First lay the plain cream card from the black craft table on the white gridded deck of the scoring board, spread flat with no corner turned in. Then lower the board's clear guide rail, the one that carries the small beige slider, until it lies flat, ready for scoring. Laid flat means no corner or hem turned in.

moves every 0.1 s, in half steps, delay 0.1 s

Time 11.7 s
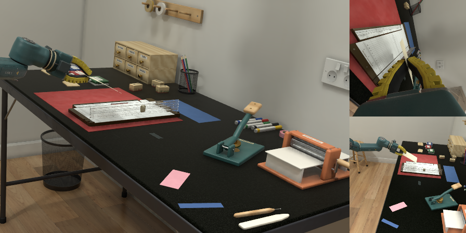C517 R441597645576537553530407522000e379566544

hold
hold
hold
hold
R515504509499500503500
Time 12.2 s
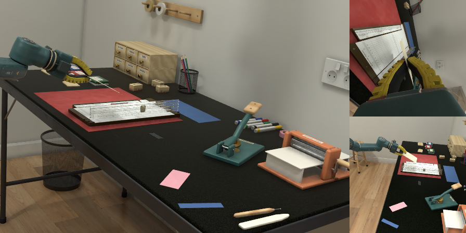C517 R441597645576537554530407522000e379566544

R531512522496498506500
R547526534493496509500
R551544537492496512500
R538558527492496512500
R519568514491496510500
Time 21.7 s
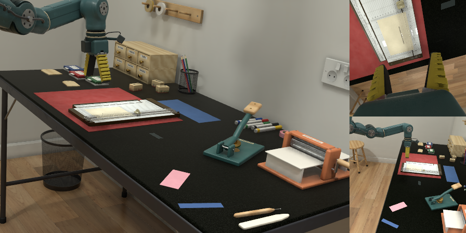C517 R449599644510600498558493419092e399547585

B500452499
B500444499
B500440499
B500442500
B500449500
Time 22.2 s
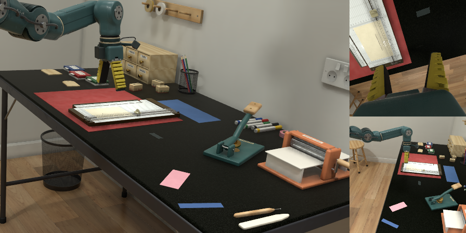C517 R465599622510599498557493418092e414547564

B500460500
B500473499
B500488499
hold
hold
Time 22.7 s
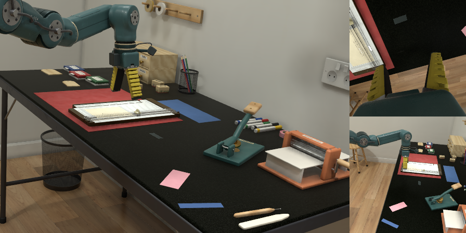C517 R476599606510600498557493418092e425547549

hold
hold
hold
R509504485501498502500
R520512465502494504497
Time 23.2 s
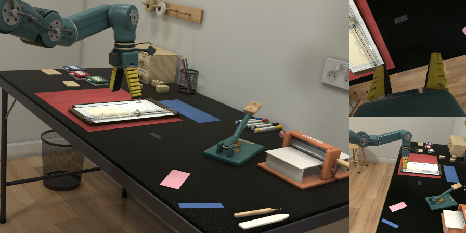C517 R476599607510600498558493419092e425547549

R533520440502492504500
R545526422502490506497
R553532405503486507500
R559534399504484509497
R558536397501486508500
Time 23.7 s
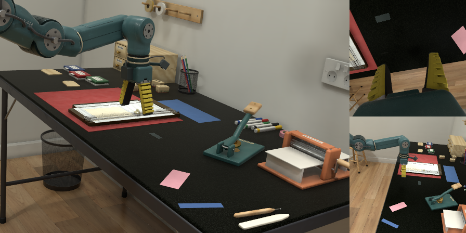C517 R487606588504600501566498425085e427551540

R558536401501486508500
R550540409503486507500
R549542416502488506496
R542546425502492504500
R538546436501494502500
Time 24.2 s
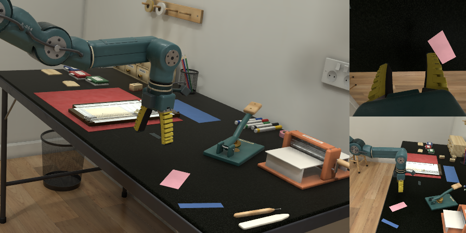C517 R501616563496600504574506433080e434553531

R530550448500496500500
R524550459500496500500
R517546469
R513540479
R507528491
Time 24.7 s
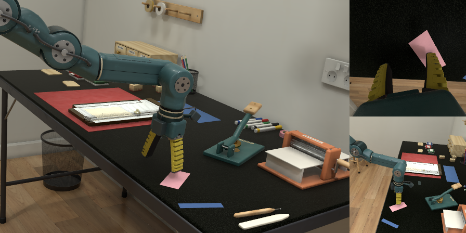C517 R508629551494600505576508436080e440554529

R501518497
R500512500
R500510500500502500500
R504506500500510500500
R508506499501522502500
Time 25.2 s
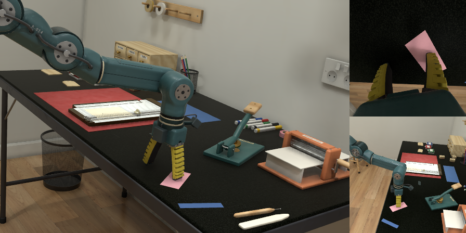C517 R509633550495600505575506435080e441555529

R516506497501534502500
R521506493501542502500
R523506492501546502500
R524506490501546502500
R526506489501546502500
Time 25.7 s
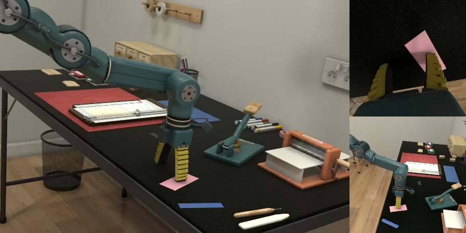C517 R515633549497600506549506413080e445553530

R526506489501546502500
R519506489503538501500
R513506490503528501500
R506506493501516502500
hold
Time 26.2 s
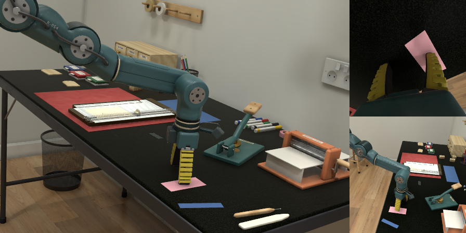C517 R521633547499600506518506402080e451551530

hold
hold
R496492500
R496474500
R493450503
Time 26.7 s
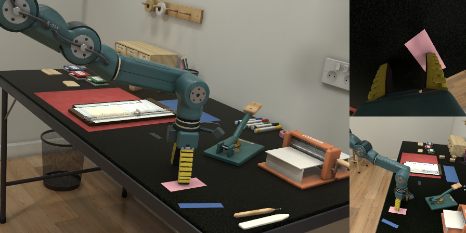C517 R520631547499600506517506402080e451551530

R483436505502500499506
R465428511
R454426513501500502509
R450428515
R449436513
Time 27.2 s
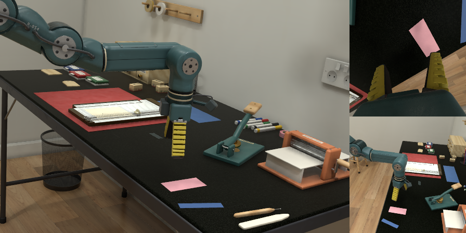C517 R513613549500600507517507402091e441552528

R461450510
R473466507
R487482506
R494494502
hold
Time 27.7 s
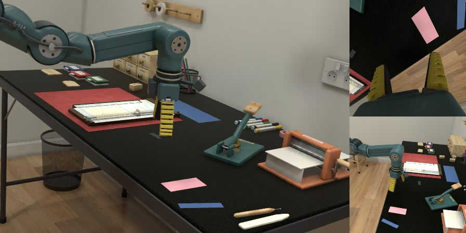C517 R505604551499600507517507402091e434552526

hold
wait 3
R499500503
hold
hold
hold
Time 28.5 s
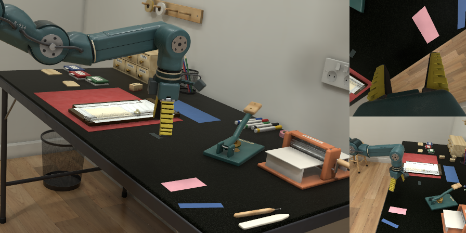C517 R505603552499600507517507402091e434552526

hold
hold
hold
hold
hold
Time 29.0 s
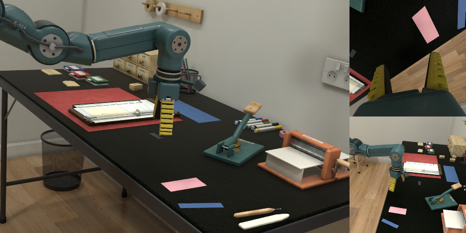C517 R505603552499600507517507402091e434552526

hold
hold
hold
hold
hold
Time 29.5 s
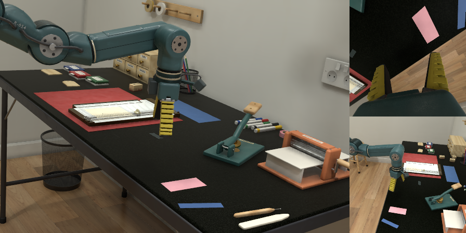C517 R505603552499600507517507402091e434552526

done
